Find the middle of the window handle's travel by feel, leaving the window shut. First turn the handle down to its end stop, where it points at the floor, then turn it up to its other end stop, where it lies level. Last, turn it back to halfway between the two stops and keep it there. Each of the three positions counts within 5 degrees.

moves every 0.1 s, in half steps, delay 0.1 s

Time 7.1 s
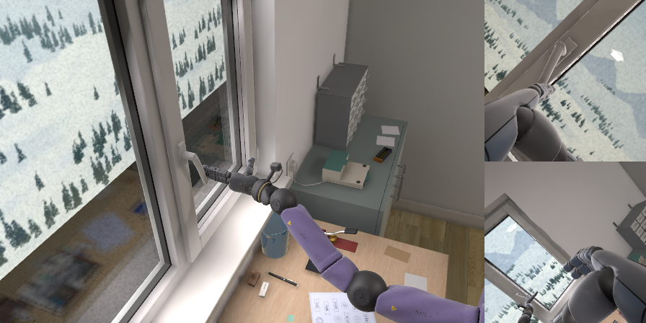C535 R668633478407508465465504594082t517489604i526592607m507592607e758687494 L485672492482500598598502518083t517511604i526373588m507373588e562702401

L473514460500490496500i500495493m500495493
L473512458i500490488m500490488
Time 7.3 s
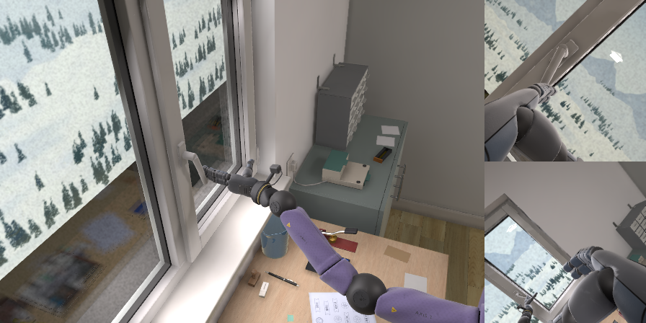C535 R669633478407507465465504594082t517489604i526592607m507592607e758687494 L485672490481500598598502519083t517511604i526375590m507375590e561702399

L473508458500492496500i500489485m500489485
L475506460
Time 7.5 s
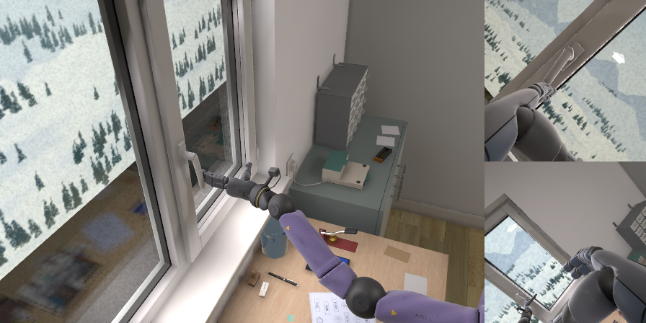C535 R669633478407507465465504594082t517489604i526592607m507592607e758687494 L483673488480500598598502520083t517511604i526375589m507375589e560703397

L478502463i500490485m500490485
L478502465i500493490m500493490
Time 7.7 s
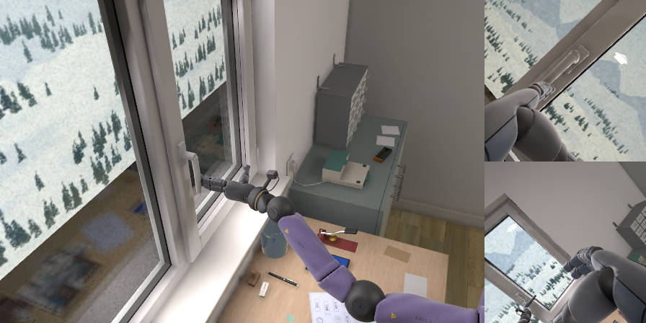C535 R668633478407507465465504594082t517489604i526592607m507592607e758687494 L482674486479500598598501521083t517511604i526372585m507372585e559704396

L476500466i500495495m500495495
L476500466i500498499m500498499
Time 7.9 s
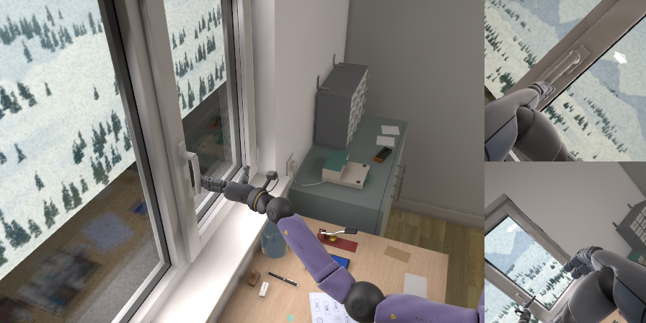C535 R669633479407507465465505594082t517489604i526592607m507592607e758687494 L482674485480500598598501520083t517511604i526373586m507373586e559704395

Li500499500m500499500
Li500493493m500493493
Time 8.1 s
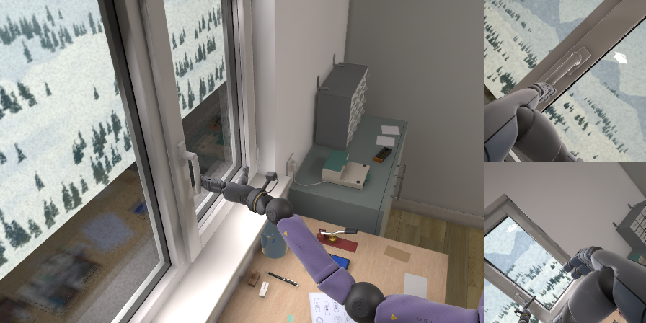C535 R669633478407507465465504594082t517489604i526592607m507592607e758687494 L481674484480500598598501520083t517511604i526376591m507376591e558704394

Li500488486m500488486
L487502483i500488486m500488486
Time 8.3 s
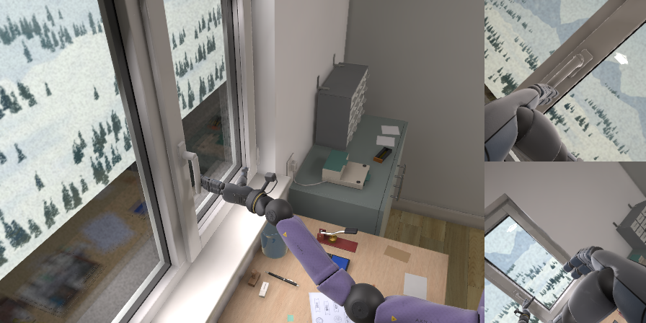C535 R668633478407507465465504594082t517489604i526592607m507592607e757687494 L481674483479500598598501521083t517511604i526379594m507379594e558704394

L493502490i500488486m500488486
L504502498500496500500i500489486m500489486
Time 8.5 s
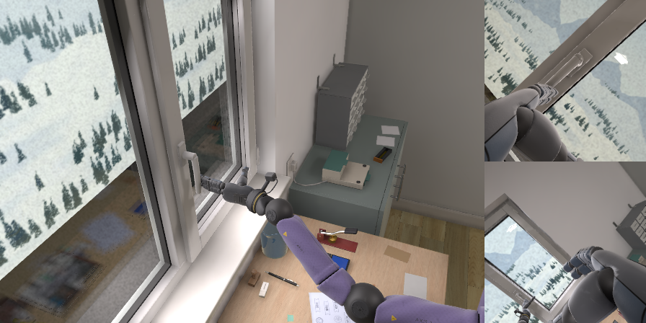C535 R669633478407507465465504594082t517489604i526592607m507592607e758687494 L481674484479500598598501521083t517511604i526376592m507376592e559704394

L520502499i500489485m500489485
L532502494i500490486m500490486
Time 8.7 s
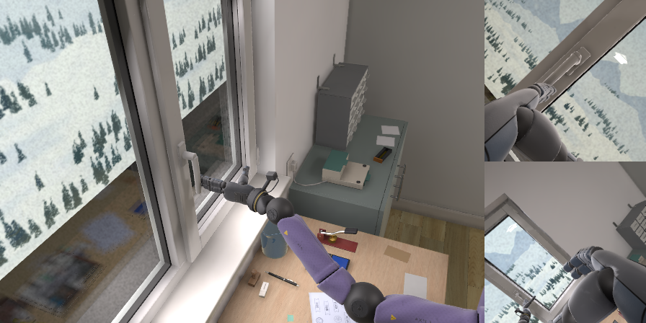C535 R668633478407508465465504594082t517489604i526592607m507592607e758687494 L482674485479500598598501521083t517511604i526372587m507372587e559705395

L533500480
L526500466i500496494m500496494
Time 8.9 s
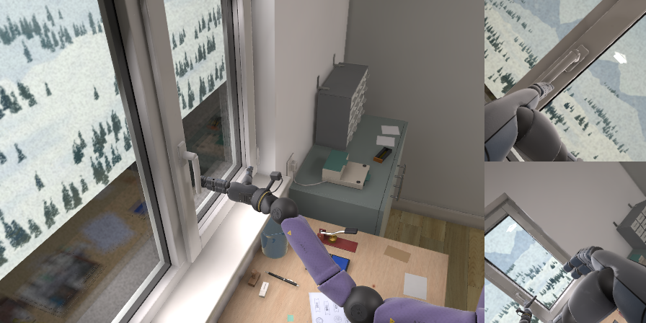C535 R668633478407508465465504594082t517489604i526592607m507592607e758687494 L485675486479500598598501521083t517511604i526367581m507367581e559708394

L507500457i500502503m500502503
R500498500 L489500457502498500500i500506509m500506509
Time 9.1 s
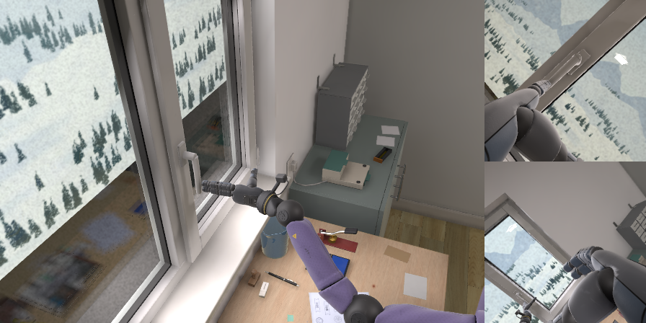C535 R668633477407508465465504594082t517489604i526592607m507592607e758687494 L488675482478500597597501522083t517511604i526363574m507363574e559712391

L476500466i500506509m500506509
R502498498 L471500480500498500500
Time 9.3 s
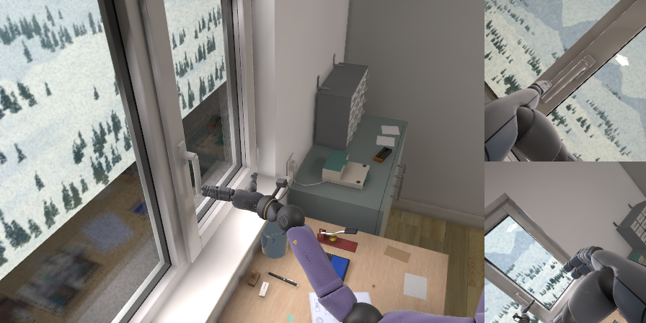C535 R668633478407508465465504594082t517489604i526592607m507592607e758687494 L486675477477500597597501523083t517511604i526366578m507366578e558713387

L470498496i500502503m500502503
L475500510
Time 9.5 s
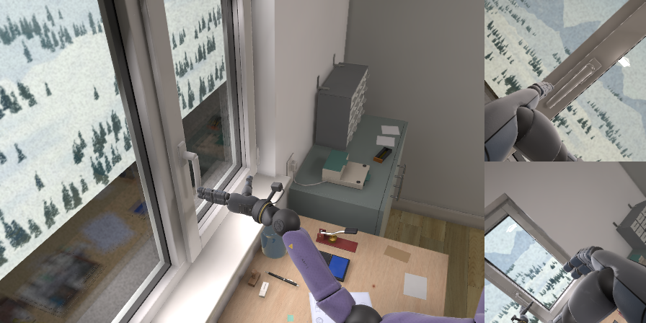C535 R668633478407508465465504594082t517489604i526592607m507592607e758687494 L483676475476500597597501524083t517511604i526369583m507369583e557712386

L485500517i500501501m500501501
L495500518
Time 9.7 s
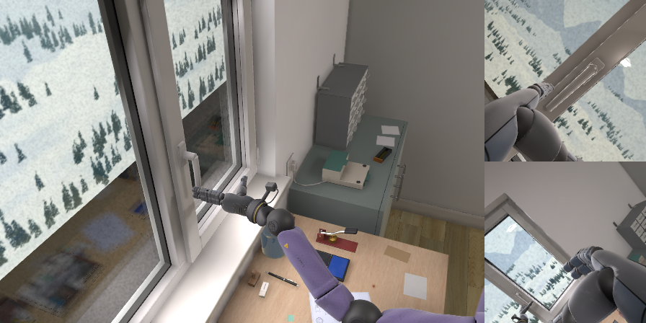C535 R668633478407508465465504594082t517489604i526592607m507592607e758687494 L479676476476500597597501524083t517511604i526370584m507370584e557710389

L505498520500500500500
L511496521500502500500
